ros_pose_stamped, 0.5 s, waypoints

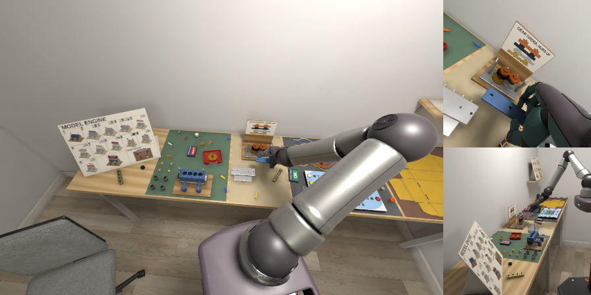R 454 -246 118, 2 0 -100, 93 -36 2, 14, tips 18 26 107, 18 65 108, 6 45 63, -10 43 56, -22 42 51. Base. Camera 15 132 879, 61 -16 -78, -25 -97 0
pose: {position: {x: 0.4540, y: -0.2461, z: 0.1178}, orientation: {x: 0.826, y: 0.564, z: 0.007, w: 0.006}}
gripper: {position: 0.0136}
thumb: {thumb_x: 0.0176, thumb_y: 0.0265, thumb_z: 0.1071}
index: {index_x: 0.0176, index_y: 0.0649, index_z: 0.1084}
middle: {middle_x: 0.0064, middle_y: 0.0452, middle_z: 0.0627}
ring: {ring_x: -0.0098, ring_y: 0.0432, ring_z: 0.0556}
little: {little_x: -0.0220, little_y: 0.0416, little_z: 0.0508}
base: {forward: 0.0000, left: 0.0000, turn_left: 0.000}

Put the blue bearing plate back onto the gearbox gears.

pose: {position: {x: 0.5763, y: -0.2491, z: 0.1173}, orientation: {x: 0.822, y: 0.569, z: 0.005, w: 0.009}}
gripper: {position: 0.0000}
thumb: {thumb_x: 0.0179, thumb_y: 0.0330, thumb_z: 0.1042}
index: {index_x: 0.0190, index_y: 0.0569, index_z: 0.1047}
middle: {middle_x: 0.0064, middle_y: 0.0445, middle_z: 0.0624}
ring: {ring_x: -0.0099, ring_y: 0.0426, ring_z: 0.0558}
little: {little_x: -0.0217, little_y: 0.0417, little_z: 0.0508}
